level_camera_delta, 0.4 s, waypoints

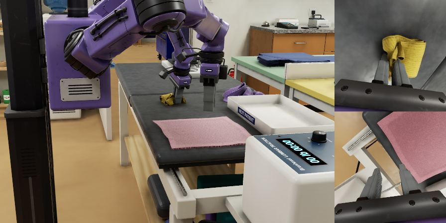R 124 298 1104, 0 100 0, 21 0 98, 39. L 44 416 1624, -11 95 28, -39 -30 87, 13. Base. Camera 439, 0 28 96, 100 -1 0

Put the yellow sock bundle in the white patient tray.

R500500500 L509420514501509500494
